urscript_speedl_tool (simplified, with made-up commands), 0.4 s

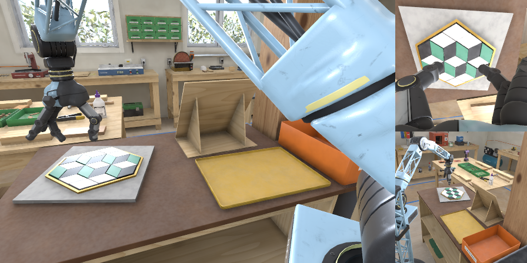R -386 281 622, 1 100 0, -100 1 -2, 77, tips 0 -51 176, 30 122 159, 0 49 178, -30 124 157. Base. Camera 1329, 0 39 92, 100 -1 0

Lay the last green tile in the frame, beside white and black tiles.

halt
